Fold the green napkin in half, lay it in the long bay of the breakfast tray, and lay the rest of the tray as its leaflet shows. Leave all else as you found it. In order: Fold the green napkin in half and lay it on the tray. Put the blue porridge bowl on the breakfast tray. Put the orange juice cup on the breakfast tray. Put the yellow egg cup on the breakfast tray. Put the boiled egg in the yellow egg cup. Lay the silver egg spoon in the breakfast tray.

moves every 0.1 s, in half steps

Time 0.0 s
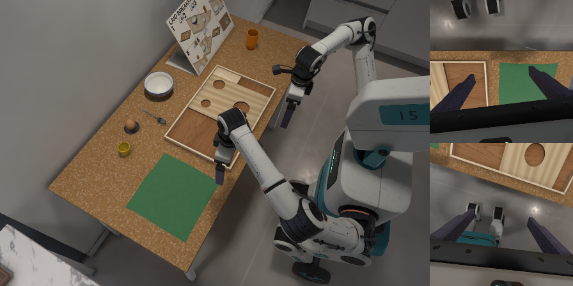C560 R570727415500600500534500594128e626674464 L512731361500600500466500406128e553676300

hold
R500496500 L500496500
R500486500e500486500 L500486500e500486500
R500472500e500470500 L500472500e500470500
R500460500e500460500 L500458500e500460500
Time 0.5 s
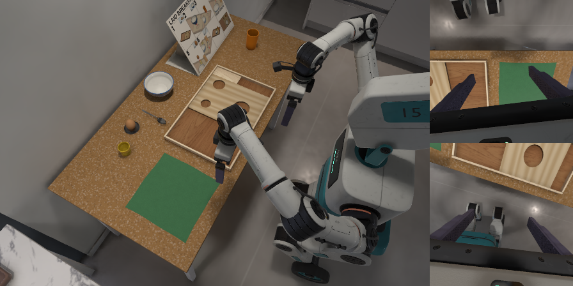C560 R570723415500600500534500594128e626670464 L511726361500600500466500406128e553673300

R500450500e500458498 L500450500e501458502
R500450500e500458498 L500450500e501458502
R500456500e500460500 L500456500e500460500
R500460500e500460500 L500460500e500460500
R500462500e500460500 L500462500e500460500
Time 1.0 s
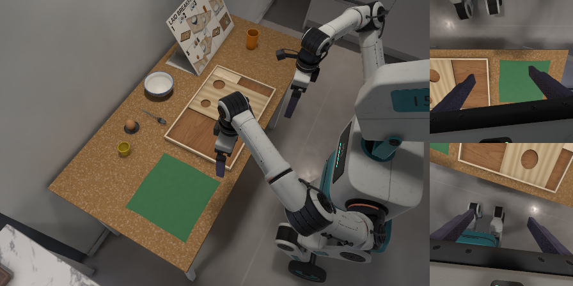C560 R570710415500600500534500594128e626659463 L511714361500600500466500406128e553662300

R500462500e500460500 L500462500e500460500
R500462500e500460500 L500462500e500460500
R500460500e500460500 L500462500e500460500
R500460500e500460500 L500462500e500460500
R500460500e500460500 L500460500e500460500
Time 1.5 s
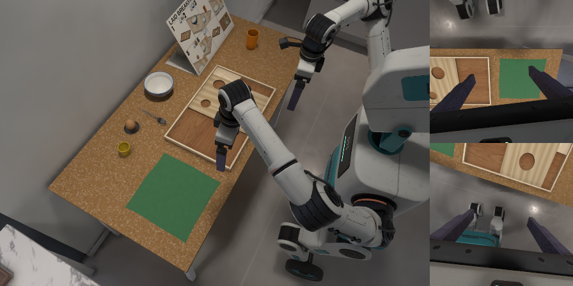C560 R570699415500600500534500594128e626648463 L511703361500600500466500406128e553651300

R500464500e500460502 L500462500e498460500
R500472500e499462504 L500470500e497460495
R500484500e499476504 L500486500e499474496
R500496500e500492500
hold
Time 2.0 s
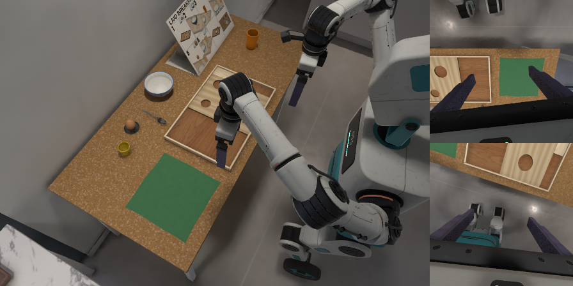C560 R570694415500600500534500594128e626641464 L511698361500600500466500406128e553643300

hold
hold
hold
B504500503
B514500511
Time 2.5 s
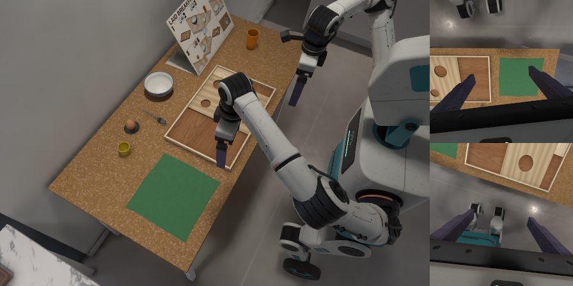C560 R569694415500600500533500594128e625641464 L511698361500600500467500406128e552643300

B527501523
R494502501 B540501533
L494502499 B550502541
B557502547
L499500498 B561503551
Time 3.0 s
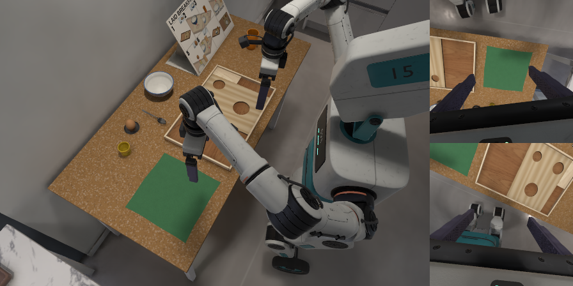C560 R536694411500600500519500598128e589641467 L487698348500600500481500402128e539643295

R499500498 B561503551
B558503549
B552502544
B543501536
B532501527
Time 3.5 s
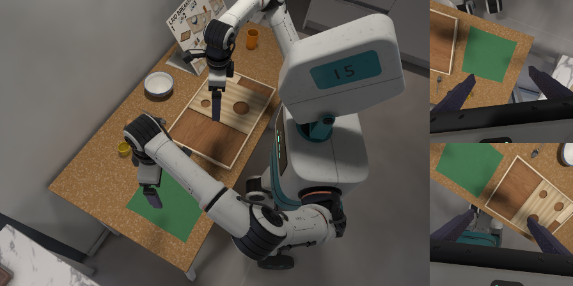C560 R500694400500600500503500600128e542640464 L462698330500600500497500400128e522643285

L503498503 B519501516
R504498501
hold
hold
hold
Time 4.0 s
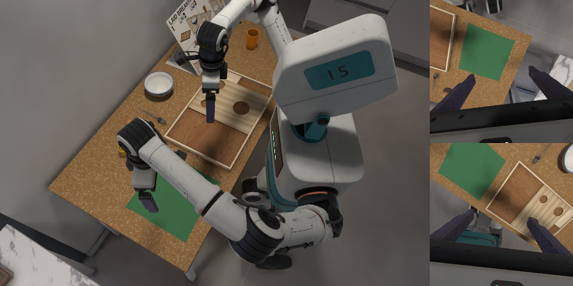C560 R498694399500600500501500600128e534641463 L460698329500600500499500400128e519643284

hold
hold
hold
R491500496500500500460 L507502504500500500460
R478502488500500500460 L517504506500502500460
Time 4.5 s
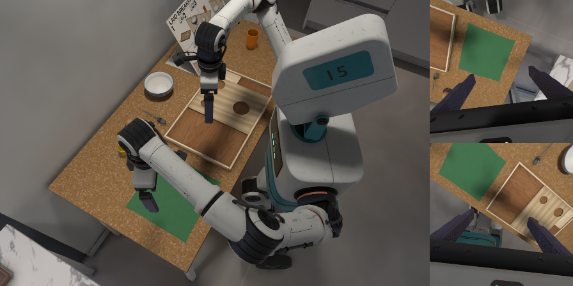C560 R496694398500600500501500600127e534641462 L461698329500600500499500400128e519643284

R458502477500504500460 L530506512500504500460
R440500467500508500460 L539510516500506500500
R424506459500510500460e458500438 L545522517500508500460
R414518454500512500460e455504431 L547534518500510500460
R414530454500514502460 L545548517500512498460
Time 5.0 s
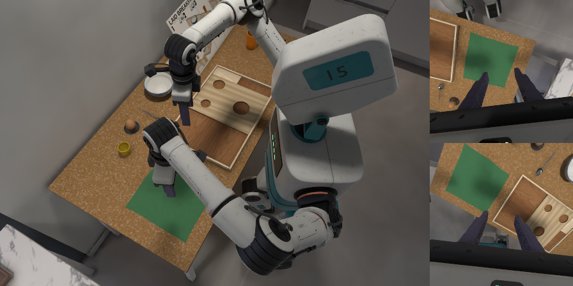C560 R477697387501600500509500600052e523641448 L473704333499600500492499400051e523642279

R416540457500514502478 L543560517500514498479e504506483
R420550458500514502500 L537570515500516498500e499508485
R426560459500514502500 L530574512502514500500e493512486
R433568463500514502500 L522578510502514500500e486518488
R438576468500514502500 L520580509500514498500e483520494
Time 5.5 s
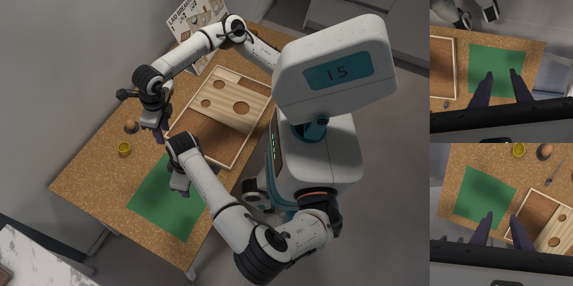C560 R458712376501600500522500597041e511650431 L481724337500600500478500402041e522644275

R441582471500514502500 L517578508500516498500e480522497
R447586473500514502500 L515578506500516500500e480522499
R455588475500514502500 L515580506500514500500e477522501
R460592480500514502500 L513582505500514500500e476524504
R463594483500514502500 L509582504500514500500e474526506
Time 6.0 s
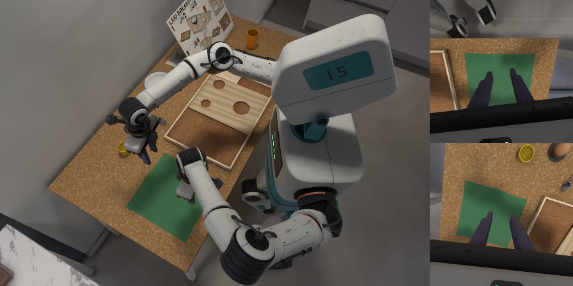C560 R445736370501600500535500594041e502664419 L485747339500600499464500407041e516650276

R469598484500514502500 L508580502500514500500e473528508
R475598486500512502500 L505578503502514500500e473530510
R478600488501512502500 L506578501502514500500e470542505
R482598491500514502500 L504572501500512500500e469552499
R487594493500512502500 L502564500500508500500
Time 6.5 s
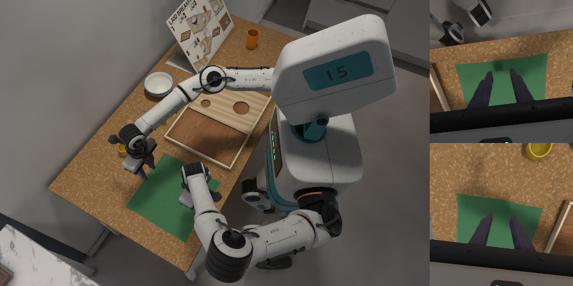C560 R439763366501600500547500589041e497681412 L486767339501600500453500412041e508661278

R493580496500508502500e491552494 L500552502500506502500
R498564500e494542501 L500542500e483530502
R500544502 L502532500e487532493
R500528500 L500524500502500500500e492528492
R500514500 Le497512495
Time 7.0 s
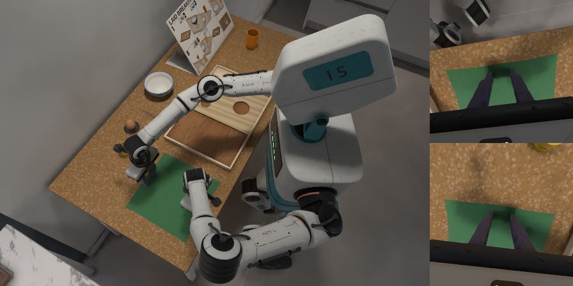C560 R439777366500600500549500587041e496691411 L487777339500600500451500413041e504670278

L500502500
hold
hold
R500502500 L500504500
R500506500 L500510500
R500510500 L500514500
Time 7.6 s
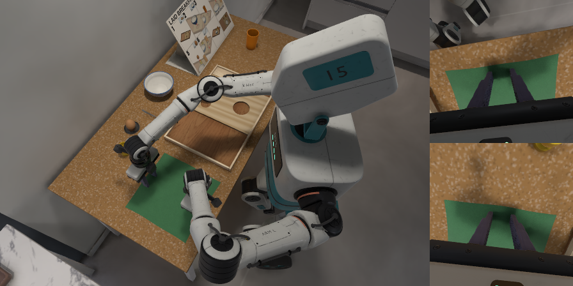C560 R438778366500600500549500587041e496692411 L487778339500600500451500413041e503670278

R500510500 L500518500
L500516500
R500504500
R500504500500500500492 L500510500500500500491
L500508500
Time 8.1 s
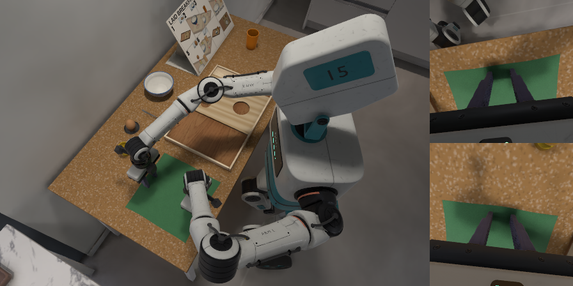C560 R439779366500600500548500587041e496692411 L486779339500600500451500413041e503671278

R498502500500502500490 L500506500500500500490
R498502500500500500490 L500504500
R500504500500500500490
R500504500500500500490 L500504500500500500490
R500506500500500498490 L500504500500500500490
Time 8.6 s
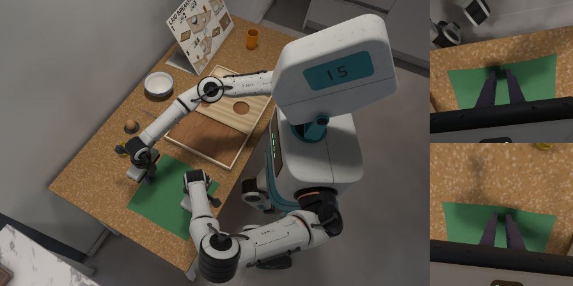C560 R439779366500600500549500587019e496692411 L486779339500600500451500413022e503671278

R500506500500500498491 L500504498500500500490
R500506500500500500494 L500506498500500500490
R500506500500500500495 L500506500500500500494
L500506500500500500494
L500504500500500498495
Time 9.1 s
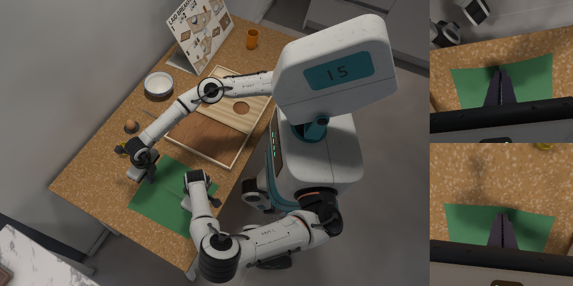C560 R438779366500600500549500587001e496693410 L486779339499600500451500413004e503671278

L500506500
R500508500
hold
hold
L500506500500500500500
hold
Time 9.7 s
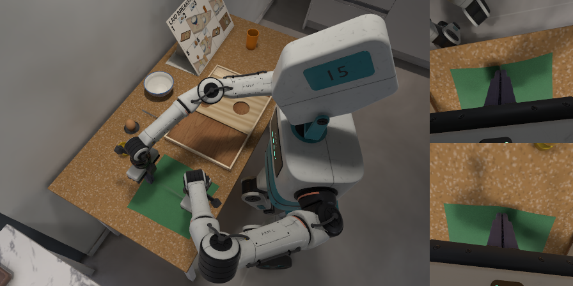C560 R438779366500600500549500587001e496693410 L486779339500600500451500413002e503671278

hold
R501498502 L502496500
R501484502 L501482502
R501458504 L503458505
R503434505 L505436505
R504416509 L506418510
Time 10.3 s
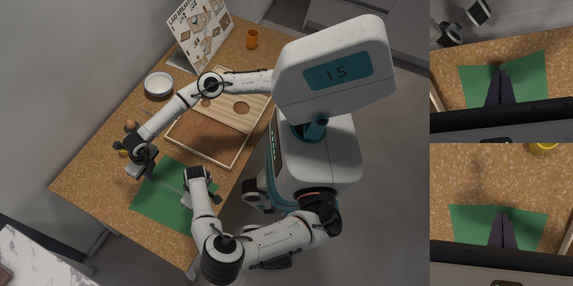C560 R439771367500600500549500587001e496687413 L487771340500600500451500413002e505667276

R507408514 L507408514e524454496
R514406526502500499500 L512406526503500497500e524454504
R521412540505500495500 L521410540505500497500
R527424556508500494500 L529424559507500496500
R534440572510498492500 L535440575510500492500
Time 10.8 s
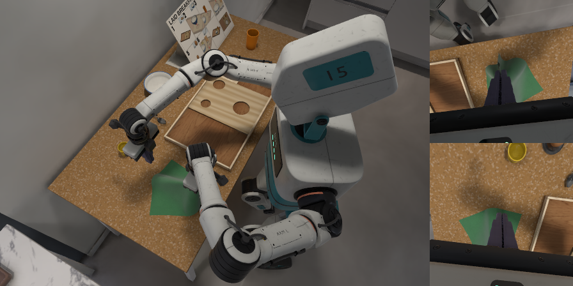C560 R443747376502600504549496587001e499672422 L492747349501600504451504413002e510657278

R541458584513498491500e519454556 L541460586513500491500
R544474591515500491500e521458557 L546474591515498491500
R547484594515500491500 L547484594516498492500
R547488594515498489500 L548490596516498492500e488500549
R547492594517498490500 L548494596517500490500e489502553
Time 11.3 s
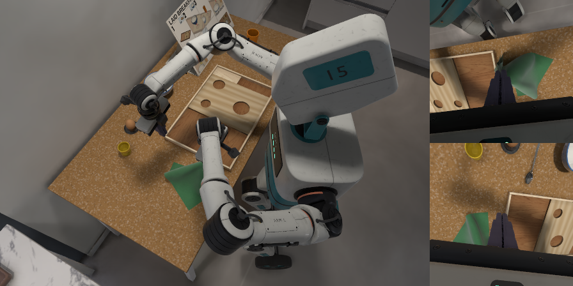C560 R455739400509598516547482587001e504661439 L503739374509598516453518414002e507655291

R549496594517500490500 L548496596517500490500
R551500595517500490500 L549498594519500490500
R549502594517500490500e524486545 L549502594518498492500
R549504592517500490500e525488541 L551504595518498492500
R551506593517500490500e524496545 L551506593519500490500
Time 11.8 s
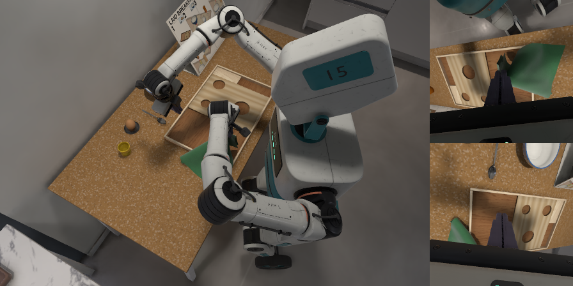C560 R468739426517594531544465583001e512657453 L517739400517594531456535417002e504658307

R551508593519500488500e522512555 L549508592519500490500
R550508590519500490500e520516552 L548508590519500490500
R544508581515500491500e523508543 L544508581516500492500
R537506567512500493500 L537506567514500493500
R524502545510500494500 L524504545509500496500
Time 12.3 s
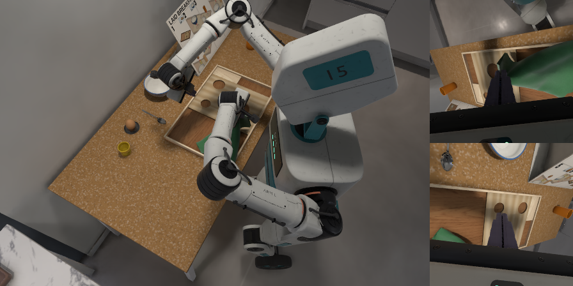C560 R480741449524587544541450576001e518659466 L529741423524586544459550424002e503663321

R514502526507500496500 L514502526507500498500
R507502512 L505500512
L501500504
hold
hold
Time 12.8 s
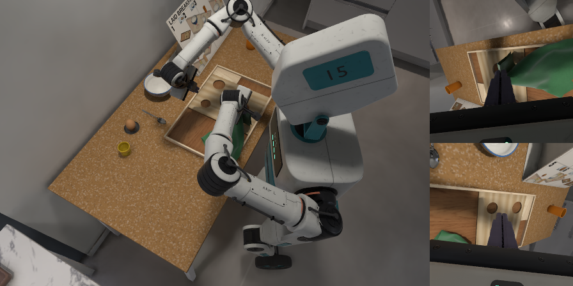C560 R482742453525585547540447575001e519659468 L531741427525585547460553425002e503665324

hold
R500500500
hold
hold
hold
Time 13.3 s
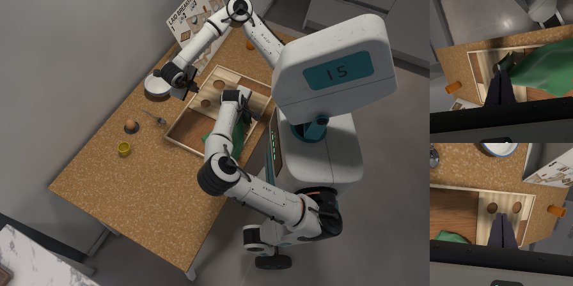C560 R482742453525585547540447575001e519659468 L531741427525585547460553425002e503665324

hold
R501496504 L496494493500498500500
R502494511504498501500 L492484484500496500500
R501492515506496501500 L485472470498492500500
R500490516505496503500 L479462458497486497500e508466452
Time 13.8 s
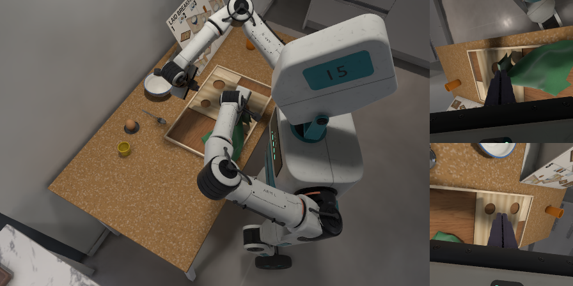C560 R482741455524584549539446574001e520659468 L529738423523585547462553424002e503662319

R501486523509494504500 L470450445497482497500
R501484529511492505528 L464442436497480497500
R499482531513490507500 L460440428497476497500
R497480528515490508540 L458440426497474497500
R498480526515490508540 L458440426497472497500e531470417
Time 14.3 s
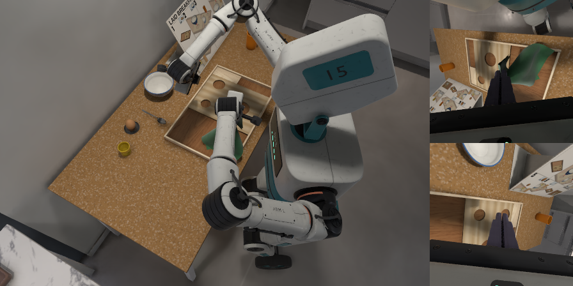C560 R482736462515580559537440571013e524656470 L519723406515586549481552417002e508653298

R494480523515488508540 L454442427497470497500e536472420
R492482517514488510540 L450446426497468495500e537478423
R489484510514488512540 L448448426499466496500
R488484505512488511521 L444450425501462496500
R489484502512486511500 L442454426501460496500
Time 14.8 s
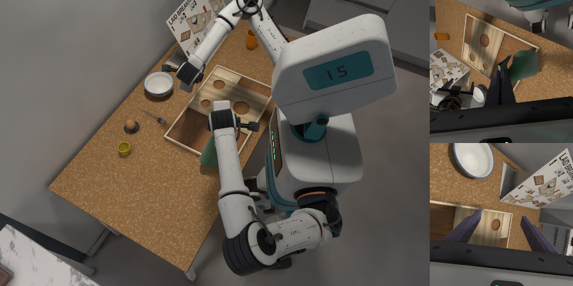C560 R480731466500572569535435568095e526653471 L506708385502585552510552415002e519648276

R487488495511486513500 L439458429501458494500
R485490486509488513500 L436462433503454495500e546494447
R482490481509488513500e495484478 L437470439507454496500e546494454
R483492477509486515500 L439476446509454496500
R482494471507486514500 L442482453509454496500
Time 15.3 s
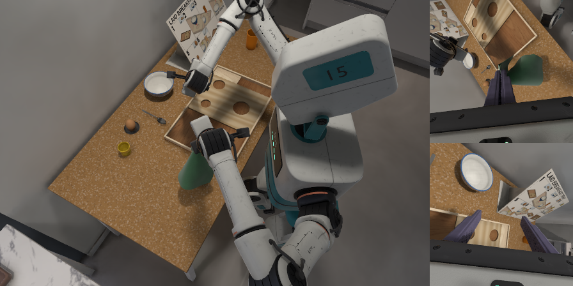C560 R476728462482564574535433566095e526650466 L490698367484583554546555430002e530647262

R481496467505486514500 L440486459512454495500
R480498462504488516500 L441490465514456495500
R479498458502488515500 L441492471514456495500
R480498454502486515500 L444494476516456496500e522488495
R481500452502486517500 L445496482517456496500e521486499
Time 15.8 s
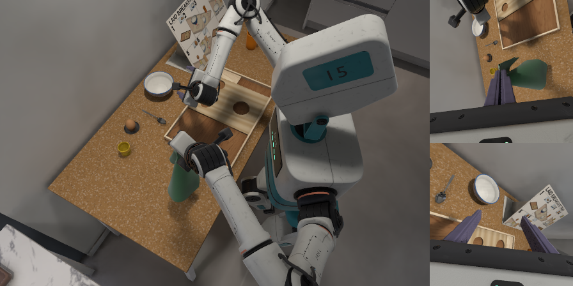C560 R471727453467558574536435567095e522648459 L475696358468578554570558459002e536647257

R480502446500486516500 L446498487519456497500e507498498
R481502444499488514500 L447500491521458497500e498502500
R481502444498488516500 L448502495524458496500e493502502
R483504444498488516500 L449500500524458496500e491496510
R483504442497488514500 L449500506524460496500e488496516
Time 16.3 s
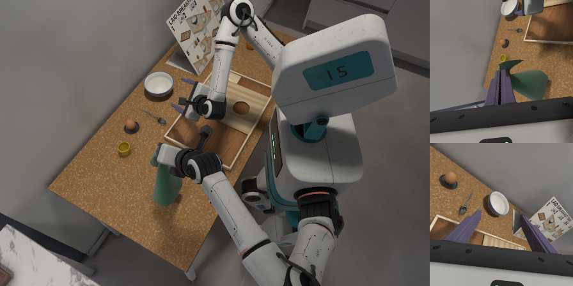C560 R466728436448551568537442572095e516648448 L459696356448568551581558506002e535646258

R483504442495490513500 L448500510525460498500e487492519
R485504443494490515500 L450500512527462498500e482494522
R486504441494488515500 L451498517530462497500e481490528
R488504441495488513500 L452496519532462497500e477490534
R488504441493490513500 L453494524531464499500e468502531
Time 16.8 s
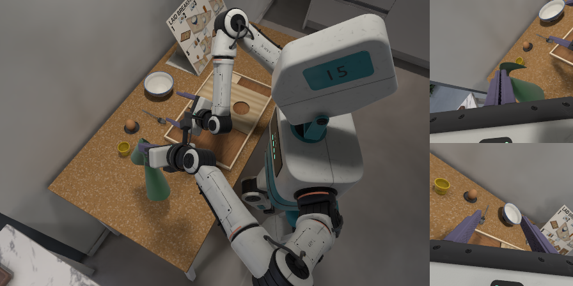C560 R462729420435547560537450579095e512649437 L445695360432557546573549548002e530644265

R488504441492492515500 L452492527533464500500e463510534
R488506441490492514500 L451488531535464500500
R488504439491490512500 L452484536535466500500
R490504440490490514500 L454482538535466500500
R490506440488490514500 L455480540537468501500
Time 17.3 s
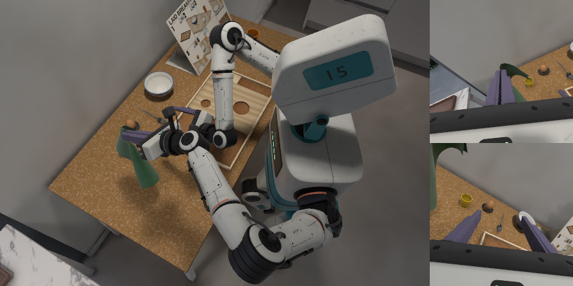C560 R459730404425542551536462585095e509652426 L432692368418545537552528581002e519647277

R490504442488490514500 L457478543538470503500
R490504442488492514500 L458476545536472505500e466514562
R492504440486492513500 L463474542532476504500
R491502442485492513500 L473480533524482504500
R492502447485492513500 L485488521514488503500
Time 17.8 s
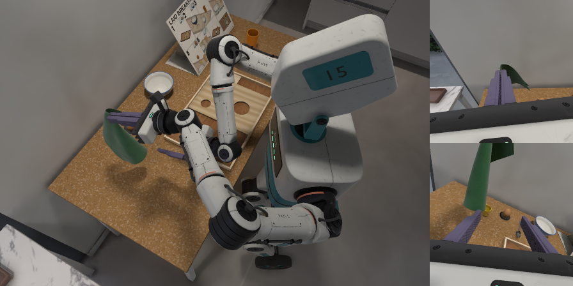C560 R457731388416538540533477592095e507656417 L422686379410533528530503595002e510651292

R494502449486492513500 L494494509508494502500
R493502453486494513500
R494500457485494511500
R495500462485494509500
R497500470490496508500
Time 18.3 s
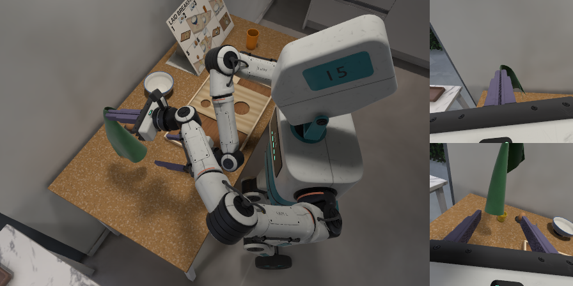C560 R455732375411533530529493595095e506659411 L421686381409531526528500596002e509651294

R497500477492498506500
R498500483493498504500
R497500487493498502500
R498500493498498501500
hold
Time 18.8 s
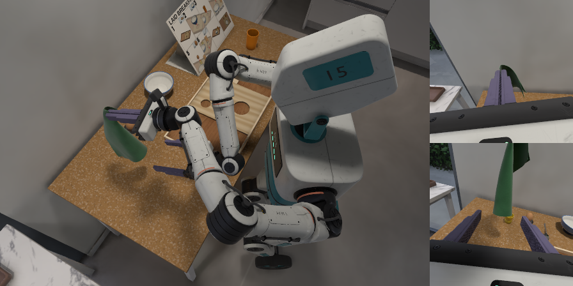C560 R454732371409531527528500596095e506661408 L421686381409531526528500596002e509651294

hold
hold
hold
hold
hold
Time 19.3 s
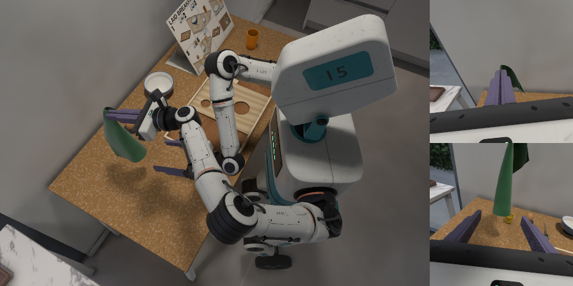C560 R454732371409531527528500596095e506661408 L421686380409531526528500596002e509651294

hold
hold
hold
hold
hold
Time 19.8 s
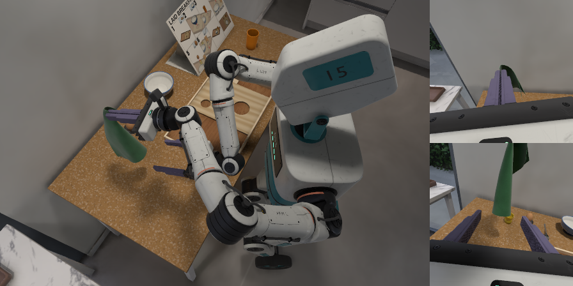C560 R454732371409531527528500596095e506661408 L421686380409531526528500596002e509651294

hold
hold
hold
hold
hold
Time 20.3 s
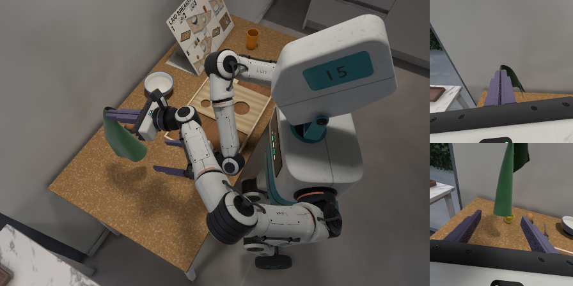C560 R454732371409531527528500596095e506661408 L421686380409531526528500596002e509651294

hold
hold
hold
hold
hold
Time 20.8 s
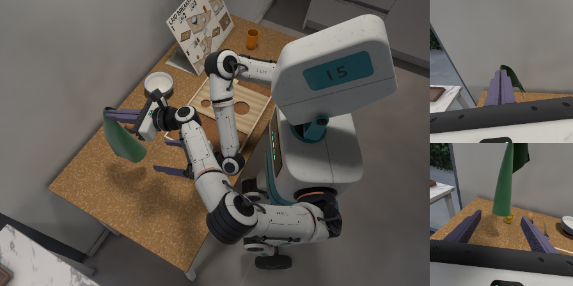C560 R454732371409531527528500596095e506661408 L421686380409531526528500596002e509651294

hold
hold
hold
R495502503500498500500 L500498500500504500500
R488506507500494502500 L500498502500508500500
R479508511500490502500 L500500502500512500500
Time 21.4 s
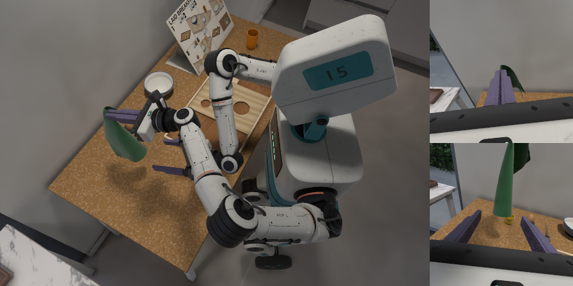C560 R453732372408530524525500597095e505661410 L421686381410531530531500595002e509652292

R471512516500486502500 L501502504500516500500
R464514520499484504500 L501500502500520500500
R462516520501484502500 L503500503500522500500
R463514516501486502500 L501500502500520500500e504504474
R464512514500490502500 L501500504500516500500
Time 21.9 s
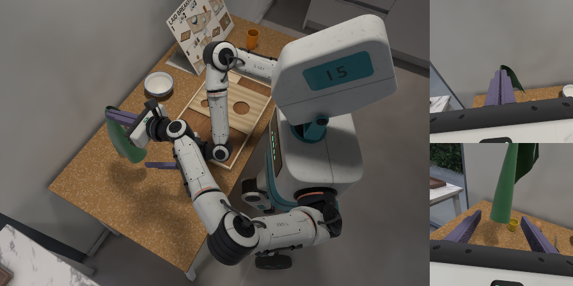C560 R443736377405528511512500599095e504661418 L421686382416531545548500588002e510654284

R464512512500494500500 L500498502500512500500
R465512510500496500500 L500500500500508500500
R466510506
R466510504500498500500
R475508502
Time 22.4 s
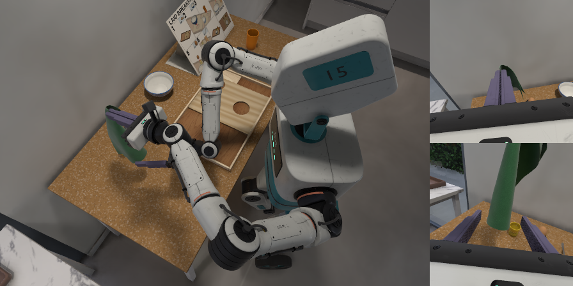C560 R433739378404528508509500600095e502663421 L421686382419531549552500586002e510655282

R483504502
R491502502
hold
R500500500
hold
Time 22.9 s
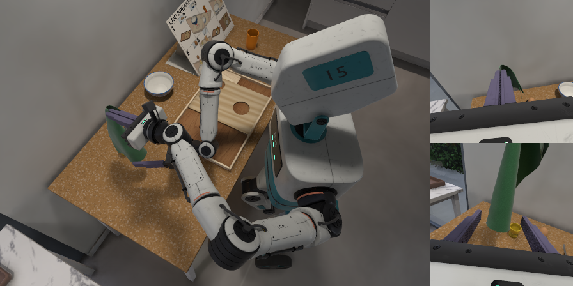C560 R432740379404528508509500600095e502664422 L421686382419531549552500586002e510655282

hold
hold
hold
hold
R502500499500494500487
R503498497500488500473
